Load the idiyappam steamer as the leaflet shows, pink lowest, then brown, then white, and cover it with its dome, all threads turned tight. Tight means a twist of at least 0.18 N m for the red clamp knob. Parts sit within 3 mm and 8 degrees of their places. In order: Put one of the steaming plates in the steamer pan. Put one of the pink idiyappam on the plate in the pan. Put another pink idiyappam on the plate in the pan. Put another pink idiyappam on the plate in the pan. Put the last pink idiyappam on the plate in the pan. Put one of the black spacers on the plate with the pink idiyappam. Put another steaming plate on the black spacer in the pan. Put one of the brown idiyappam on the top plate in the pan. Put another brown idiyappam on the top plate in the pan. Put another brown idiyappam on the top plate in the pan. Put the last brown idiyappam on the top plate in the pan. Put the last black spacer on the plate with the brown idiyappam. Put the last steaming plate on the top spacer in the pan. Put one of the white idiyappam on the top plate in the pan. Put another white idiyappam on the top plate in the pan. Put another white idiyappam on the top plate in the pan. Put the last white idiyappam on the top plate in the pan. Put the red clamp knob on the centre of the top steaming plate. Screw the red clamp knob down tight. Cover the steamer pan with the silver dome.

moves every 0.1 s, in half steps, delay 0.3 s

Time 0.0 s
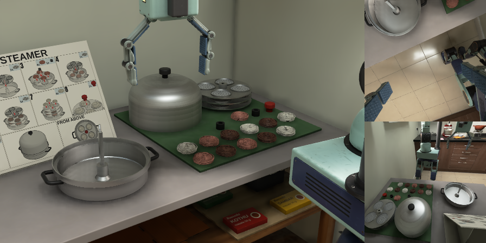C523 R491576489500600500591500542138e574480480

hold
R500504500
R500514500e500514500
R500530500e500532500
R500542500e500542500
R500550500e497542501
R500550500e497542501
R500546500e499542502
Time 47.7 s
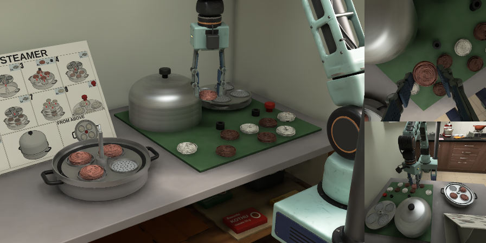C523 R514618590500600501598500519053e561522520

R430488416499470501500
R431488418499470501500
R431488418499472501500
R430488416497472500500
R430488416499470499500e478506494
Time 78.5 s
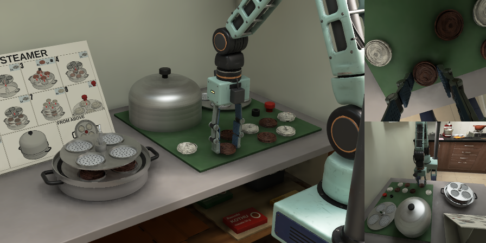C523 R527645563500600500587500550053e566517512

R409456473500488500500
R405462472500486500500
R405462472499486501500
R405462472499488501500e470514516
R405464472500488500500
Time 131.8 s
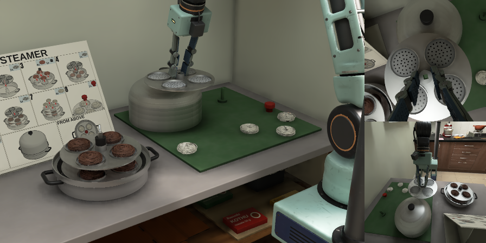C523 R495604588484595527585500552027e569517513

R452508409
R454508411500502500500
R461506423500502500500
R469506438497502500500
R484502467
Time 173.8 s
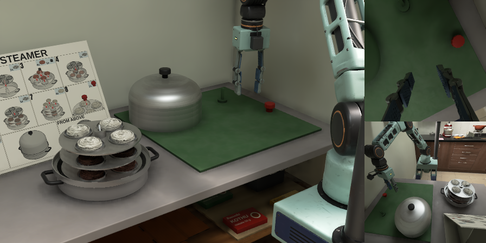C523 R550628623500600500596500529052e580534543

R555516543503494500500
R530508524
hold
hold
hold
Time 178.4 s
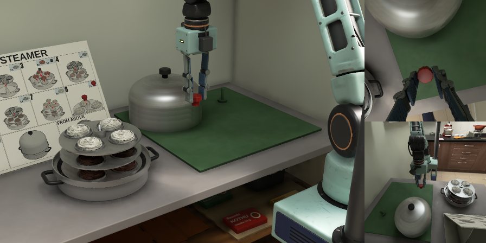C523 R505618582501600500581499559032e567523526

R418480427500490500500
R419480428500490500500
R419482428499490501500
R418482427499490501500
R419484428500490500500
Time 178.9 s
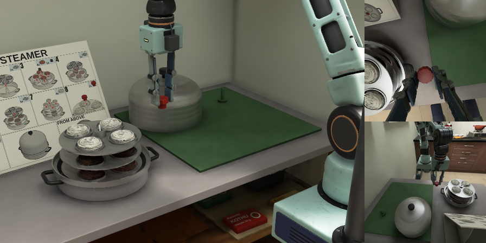C523 R483613562501600501575499566032e558524522

R418486427500490500500
R422492428499490501500
R433496440500490503500
R446498452500490503500
R469500472e477516501
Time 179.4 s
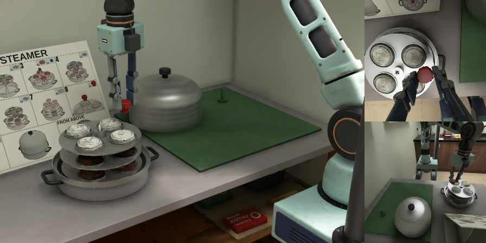C523 R460608543501600500569499573032e543530519

hold
hold
hold
hold
R500504500
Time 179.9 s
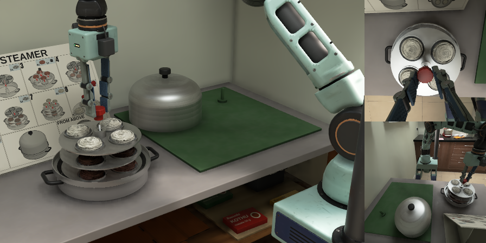C523 R448608533500600500564500577032e535535517

R500510500
R500512500
R500512500
R500510500
R500510500
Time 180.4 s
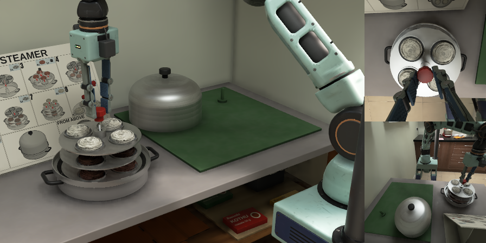C523 R448609533500600500564500577032e535535518

R500508500
R500508500
R500508500
R500510500
R500510500
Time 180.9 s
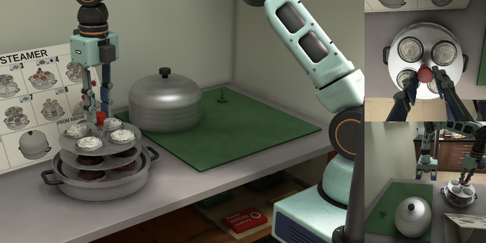C523 R448611533500600500564500577032e535535518

R500508500
R500506500
R500500500
hold
hold
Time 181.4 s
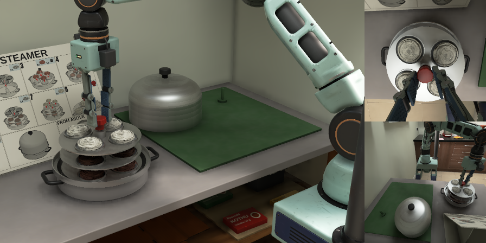C523 R449614533500600500564500577032e535535518

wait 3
R500500500500506500500
R500500500499542499500
R500500500499582499500
R500500500500600500500
R500500500501602499500
R500500500501604499500
R500500500500604500500
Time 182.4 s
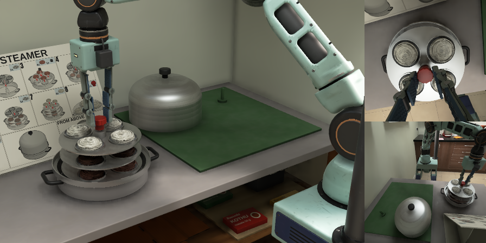C523 R448614533500600500585500553032e534535516

R501500501500602500500
R501500501500602497500e495500488
R501500501500604497500
R503500500499604499500
R503502500499604499500
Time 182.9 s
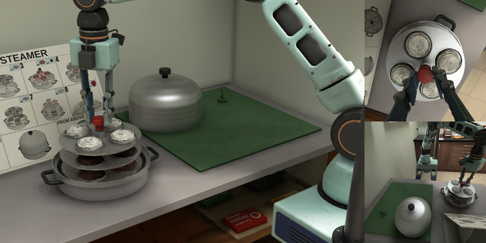C523 R448614532500600500592500461032e533533510

R503502500500598497500
R503502500500560497500
R503500500499520499500
hold
hold
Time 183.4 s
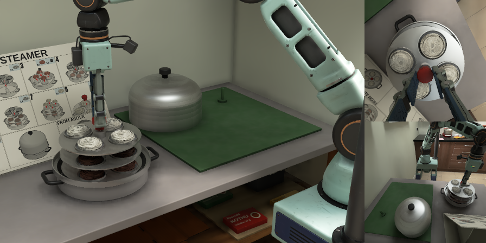C523 R448614533499600500520500402032e531532506

R503502500499500499511
hold
hold
hold
R499498499500474500500
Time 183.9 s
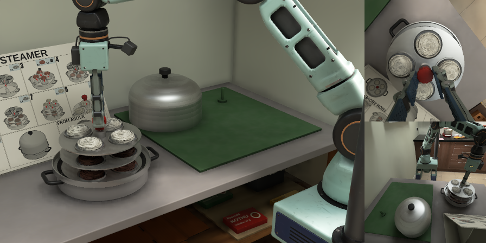C523 R449614533500600500510500401036e531532505

R500498500500432500500
R501500501500406500500
R500502500500396500500
R499500499500394500500e507504525
R500500500500396500500
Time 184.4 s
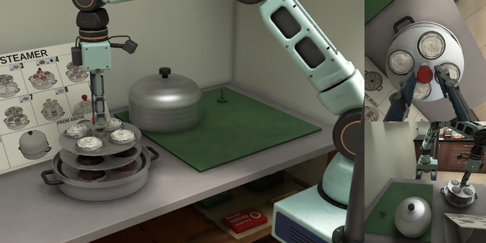C523 R449614533500600500534500406044e531532507

R501500501500396500500
R500500497499394501500
R500500500499394501500
R500500500500394500500
R500500500501396501500
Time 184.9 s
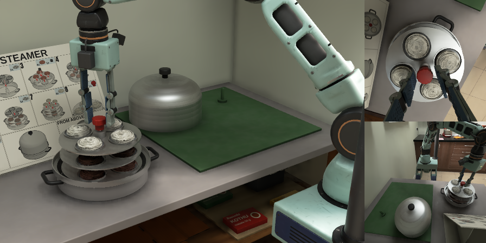C523 R449614533501600500597499476043e533533512

R500500500501396501500
R500500500500394500500e504512525
R499502499500394500500
R500500503500394500500
R500498500500394500500
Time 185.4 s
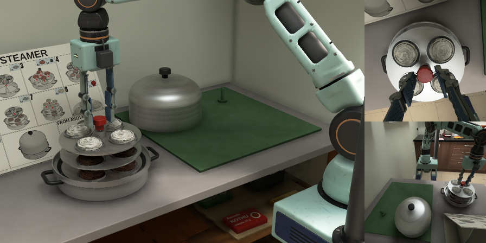C523 R449614533500600501573500569044e535534517

R500500500500394500500
R500500500500396500500
R501500499500394500500e504514525
R500502500500394500500
R500500500501394501500
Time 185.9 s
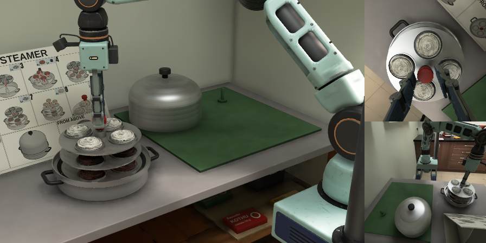C523 R448614533500600500482500598043e535537523

R500500500501396501500
R500500500500394500500
R500502500500396500500e500522524
R500500500500396500500
R501500501500394500500
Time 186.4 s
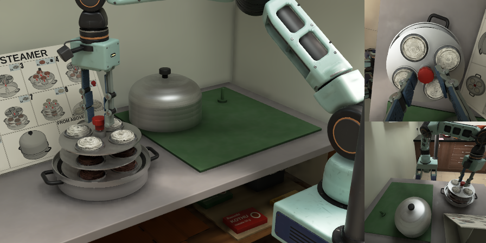C523 R449614532500600501407499537043e536541528

R500500500500394500500
R500500500500394500500
R499500499499394501500e500520521
R500500500499396501500
R501500501501420501500
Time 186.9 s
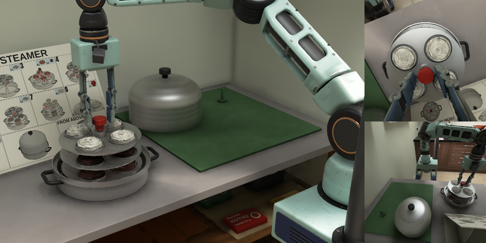C523 R449614533500600500418500442043e536546534

R500500500501460501500
R499500499500490500500
hold
R500500500500502500481
hold
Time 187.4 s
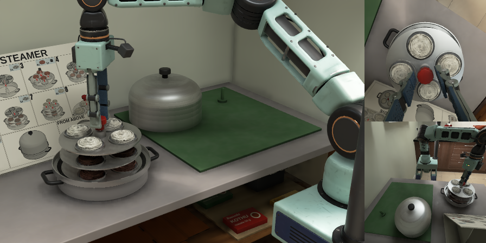C523 R449614532500600500482500402044e536549538

hold
hold
hold
hold
R501500499500524500500
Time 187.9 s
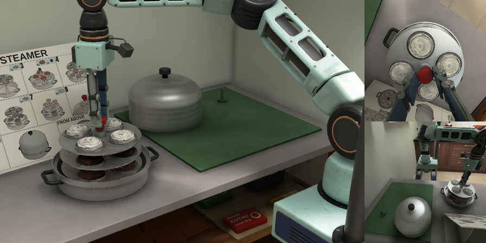C523 R449614533500600500481500402033e536549538

R501500499499566499500e499494492
R500500500499596499500
R500502500499604499500
R500502500500606500500
R500502500500606500500e502482486
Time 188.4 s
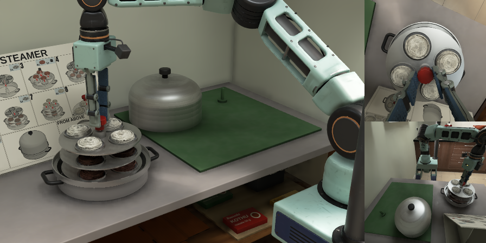C523 R449614533500600500459500409032e536549537

R500502500499606499500
R500502500499606499500
R500502500500606497500
R501502501500608497500
R503502500500608497500e497488482
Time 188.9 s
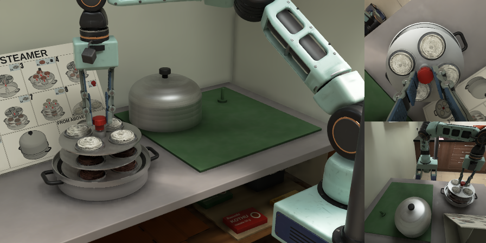C523 R448614532499600500401499484032e536544532

R503502500500606497500
R503502500500604497500
R503502500500606497500
R503502500497606497500
R503502500497604497500
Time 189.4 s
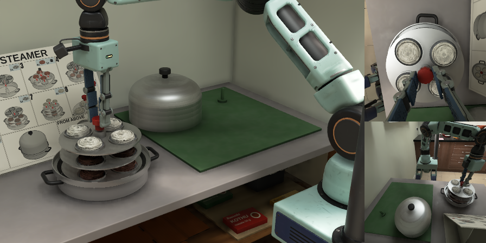C523 R448614533499600500434499575032e536539526

R503502500497606497500e495496485
R503502500499606499500
R504502498499608499500
R503502497499608499500
R503502497497606500500
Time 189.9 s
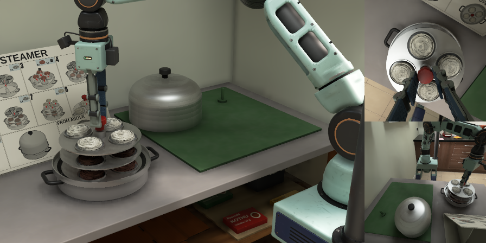C523 R448614533499600501527499596032e535536520

R503504497497606500500
R503504497499606499500e495496488
R501504499499606499500
R501504499499606499500
R501504499499606499500
